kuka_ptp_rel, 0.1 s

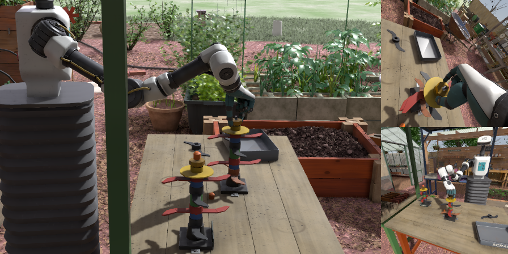R joints 54 25 66 46 -97 -45, 610 -361 239, 0 0 -100, 73 69 0, 27, tips 16 18 125, 15 76 126, 7 44 65, -10 40 59, -22 41 53. Torso joints 448. Base. Camera 190 -2082 788, 15 94 -31, 99 -15 1

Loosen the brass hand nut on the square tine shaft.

PTP_REL {A1 -2.88, A2 -1.07, A3 4.81, A4 -6.15, A5 1.95, A6 10.46}
GRIP(31.7)
SET_index({index_x 0.0, index_y -1.2, index_z 0.0})
SET_ring({ring_x -1.0, ring_y 0.8, ring_z 2.6})
